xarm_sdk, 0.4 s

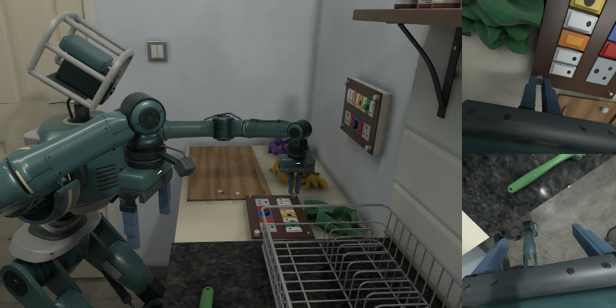R 382 -298 249, 0 0 -100, 0 -100 0, 110. L 583 309 61, -1 0 -100, -95 -32 1, 11. Base. Camera 684 -830 617, -25 90 -36, 96 28 2
right.set_servo_cartesian([381.8, -298.2, 248.9, -180.0, 0.0, 0.0])
right.set_gripper_position(850)
left.set_servo_cartesian([582.9, 309.1, 61.5, 179.6, 0.3, -71.6])
left.set_gripper_position(85)
base.move(0.0, 0.0, 0.0)

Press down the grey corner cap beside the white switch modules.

right.set_servo_cartesian([381.9, -298.0, 249.1, -180.0, 0.0, 0.0])
left.set_servo_cartesian([582.9, 309.1, 57.5, 179.5, 0.3, -71.6])
left.set_gripper_position(51)
